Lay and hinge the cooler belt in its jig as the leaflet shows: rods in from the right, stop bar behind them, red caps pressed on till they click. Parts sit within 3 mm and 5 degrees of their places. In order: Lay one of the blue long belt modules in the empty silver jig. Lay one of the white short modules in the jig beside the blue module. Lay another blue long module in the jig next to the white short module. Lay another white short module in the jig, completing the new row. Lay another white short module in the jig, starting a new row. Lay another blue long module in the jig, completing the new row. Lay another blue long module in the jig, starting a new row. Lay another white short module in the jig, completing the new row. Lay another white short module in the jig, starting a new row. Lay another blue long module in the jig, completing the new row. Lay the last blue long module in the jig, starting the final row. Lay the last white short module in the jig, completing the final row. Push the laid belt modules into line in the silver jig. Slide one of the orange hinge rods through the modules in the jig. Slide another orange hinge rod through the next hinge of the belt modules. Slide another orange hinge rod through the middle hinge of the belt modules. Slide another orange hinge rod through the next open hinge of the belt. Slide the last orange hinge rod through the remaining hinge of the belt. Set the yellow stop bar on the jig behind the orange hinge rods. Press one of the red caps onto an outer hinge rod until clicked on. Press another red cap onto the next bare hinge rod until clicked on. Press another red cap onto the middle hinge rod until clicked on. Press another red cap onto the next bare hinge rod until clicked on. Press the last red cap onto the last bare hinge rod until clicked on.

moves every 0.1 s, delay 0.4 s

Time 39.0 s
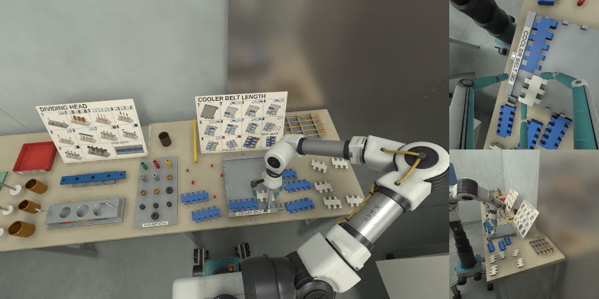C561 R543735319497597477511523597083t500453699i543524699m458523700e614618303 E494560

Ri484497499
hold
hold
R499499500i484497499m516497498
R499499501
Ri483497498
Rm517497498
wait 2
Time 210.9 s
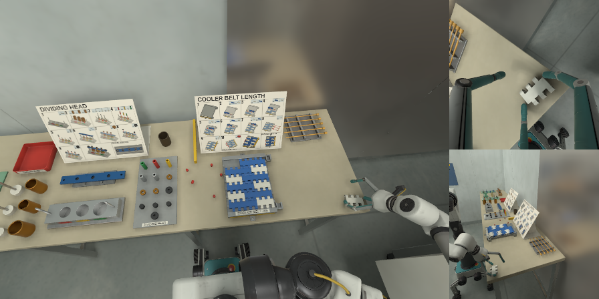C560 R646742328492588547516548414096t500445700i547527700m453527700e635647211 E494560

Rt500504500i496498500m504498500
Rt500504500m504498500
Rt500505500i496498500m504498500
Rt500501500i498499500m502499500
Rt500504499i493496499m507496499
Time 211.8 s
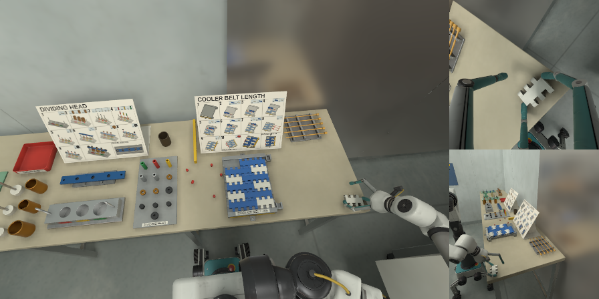C560 R645743328492588547516548414086t500451700i543525700m457524700e636647211 E494560

Rt500497501i497502500m503503500
Ri496501500
Rm504500500
Ri495500500m505499500
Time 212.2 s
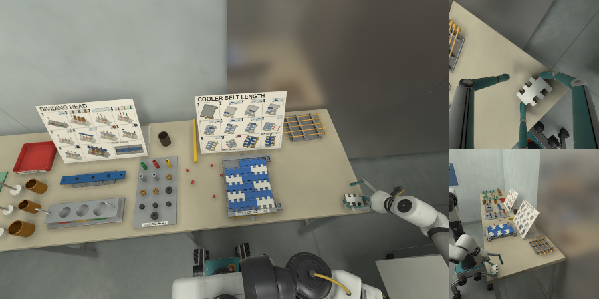C560 R645743328492588547516548414083t500454699i543523699m457523699e636647211 E494560

hold
R499497500i494499500
R499493500m506499500
R495489501500498499500i494498500m506498500e500503500
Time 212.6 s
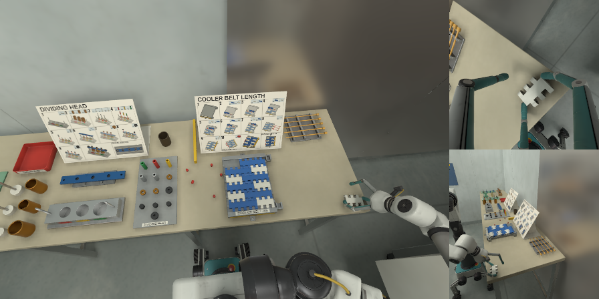C560 R645743328492588547516548414084t500453700i543525700m457525700e636647211 E494560

R489484502499494497500i494498500m507498500e500500500
R476483506498487492500i493498499m507498499e502497506
R462485511497478488500m507498499e505495515
R449488516496470484500i492498499m507498499e508495525
R441491518495465482500m508498499e510497534
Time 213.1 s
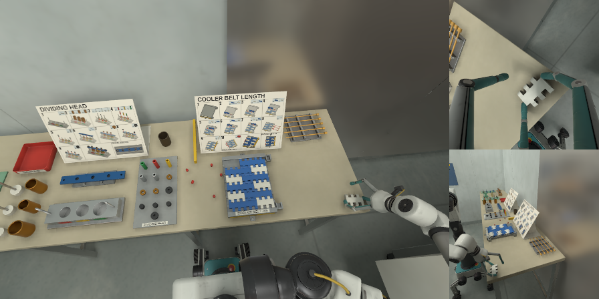C560 R645741328491588547517548414084t500453700i543524700m457525700e635646211 E494560

R436493519494462481500i492498499e512502541
R433494519493460481500i491498499m509498499e513506547
R432494519493459482500e512511554
R433495520493458483500e510515561
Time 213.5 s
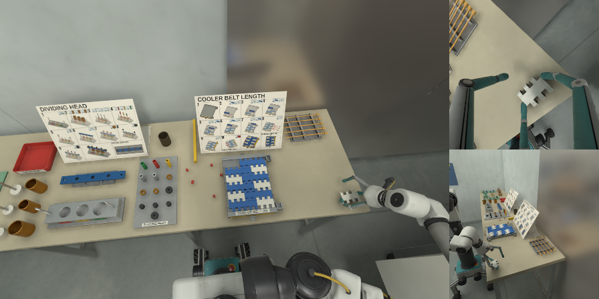C560 R633737332493591542544541420083t500453700i542524700m458524700e637644217 E494560

R433494520493458484500e507519566
R433494519492457486500i490499500m510498500
R432494519492457487500
R432495519492457488500
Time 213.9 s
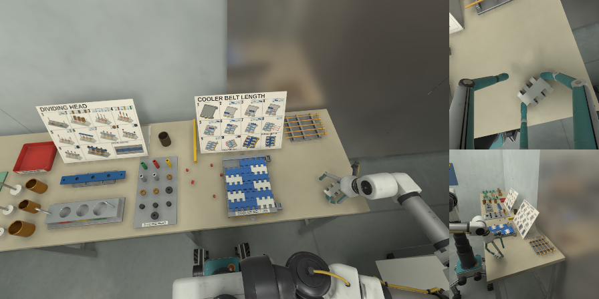C560 R611736337496595532582522447083t500453700i542523699m458524699e641647234 E494560

R433495519492457489500i489498499m511498499
R433494519491457490500
R433494519491457491500
R432494518491457492500i488498499m512498499
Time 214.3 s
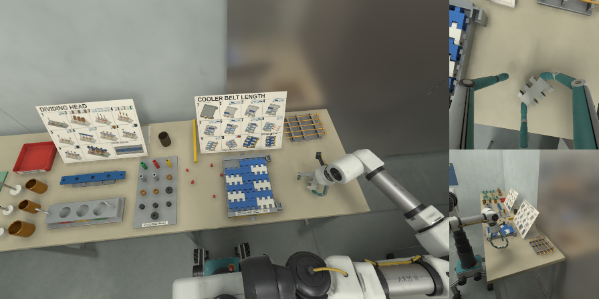C560 R590734343498598522600504493083t500453700i542524700m458524700e642655259 E494560

R432494518491456493500e459515576
R433494518490456494500i488498498m512498498e454510572
R433495519490456495500
R433495519490456497500i487498498
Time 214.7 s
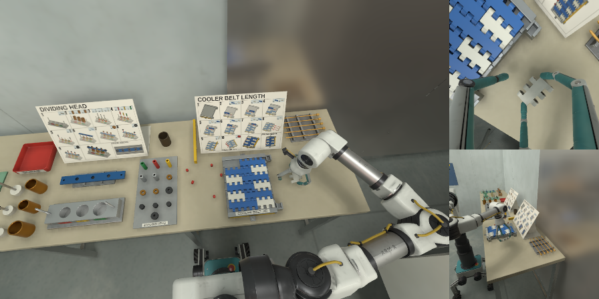C560 R568733349501599512591494541083t500453700i542524700m458524700e633664287 E494560

R433495518489456498500m513498499
R433494518489456499500
R434495518489457500500
R435496518489458502500i486499499m514497499e437493541
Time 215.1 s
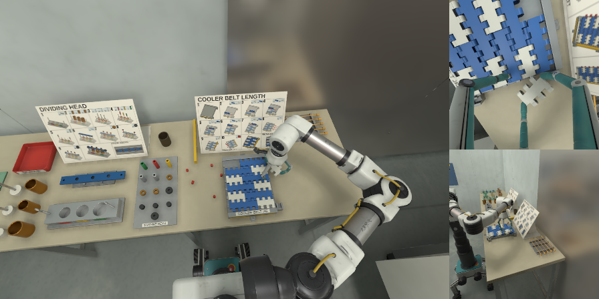C561 R547732355504600501559497581083t500453700i542523699m458524699e616667311 E494560

R441499515490462502500e443488533
R452502513492469502500
R467505508495478502500i486498499m515497499
R481506504497488502500
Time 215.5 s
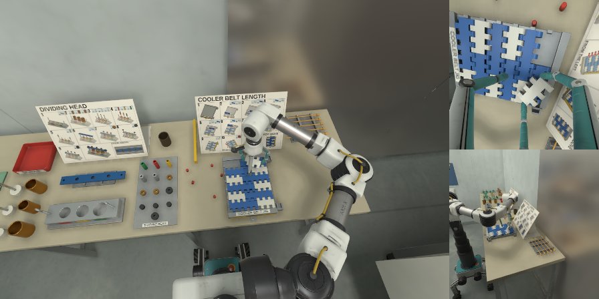C561 R526731360507599490512509599083t500453700i542523699m458524699e595667327 E494560

R492505501i485498499
R497503500500498501500
hold
Rm516498499
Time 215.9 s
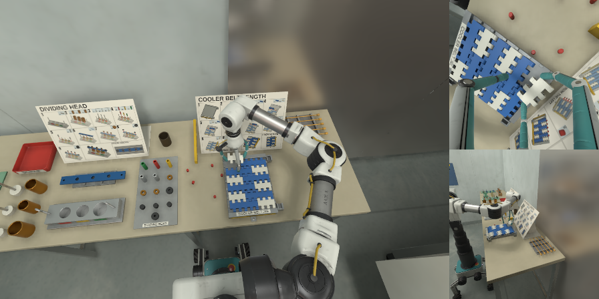C561 R511732364510598484478518596083t500453700i542524699m458523699e582665334 E494560

Ri484497498m516498498
hold
Rm516497498
Ri483497498
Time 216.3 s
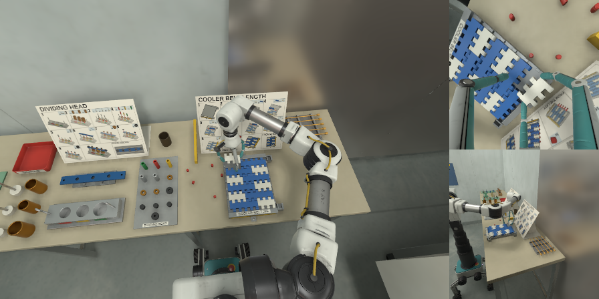C561 R510733365509598483475518595083t500453700i542524700m458523700e581666334 E494560

hold
hold
R500498498i482497498m517497498
R500498497
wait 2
Ri481496498
hold
Rm518497498
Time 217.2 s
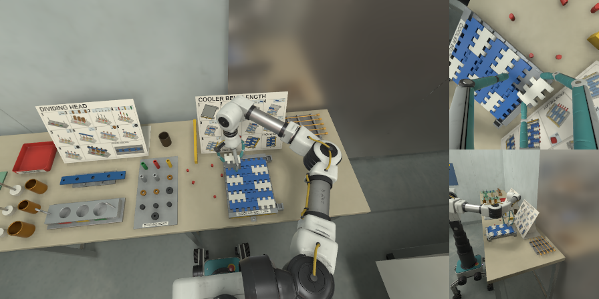C561 R510733364509598483475518595082t500453700i542524700m458523700e582666334 E494560

hold
R500501498502500500500
R500502498504500501500i480496498
R500503498
R500502499
R499502499m519497498
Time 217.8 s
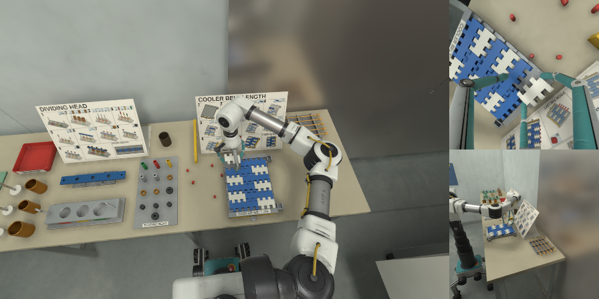C561 R510733364509598484475518595082t500453700i542524700m458524700e582666334 E494560

R499503499m519497497
R500503499
R501503499i479496497
R501503499m520497497
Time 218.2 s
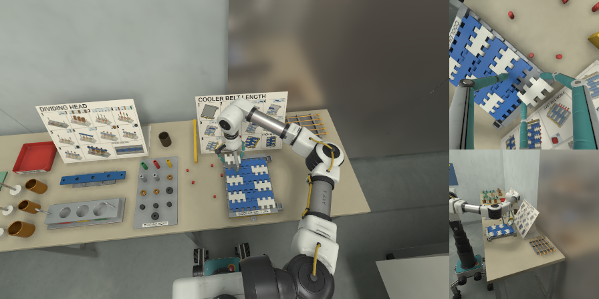C561 R510734364508599487475515596082t500453700i542523700m458524700e583666333 E494560

R500503499
R499505499
R499505499
R499505499i478496497
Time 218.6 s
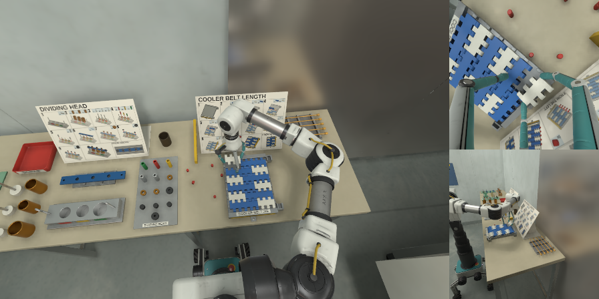C561 R511736364508599487475515596082t500453700i542524700m459523699e584667333 E494560

R499503498t500497499i481498497m517499498
Rt500494500i484500498m514501499
R499500497t500497500i482499498m516500499
Rt500494500i487502498m511502499
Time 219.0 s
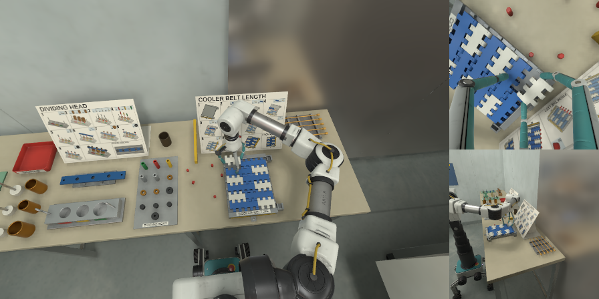C561 R511738364508599487475515596082t500453700i542523700m459523699e584668333 E494560

Ri489502499m510502499
Ri490502499m509501499
Ri491501499m508501499
Ri492500500m507501500
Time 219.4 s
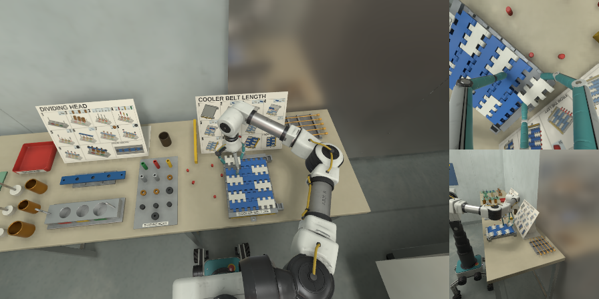C561 R511738364508599487475515596087t500448700i542525699m458526699e584668333 E494560

Ri494500500m506501500
Ri495500500m505501500
Ri496500500m504501500
Ri497500500
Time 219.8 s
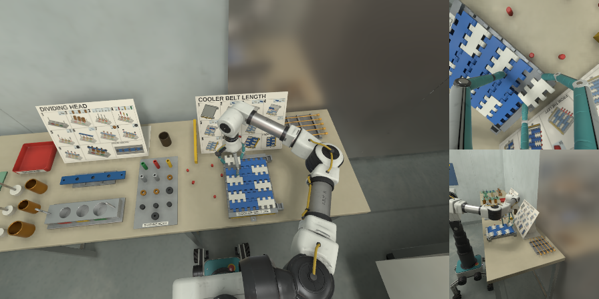C561 R511738364508599487475515596091t500445699i542527699m457527699e584668333 E494560

Ri498500500m503501500
Ri499500500m502501500
Ri500501500m501501500
Ri501501500m500501501
Ri501501500m499501501
Ri502500500m498501500
Ri503500500m497500500
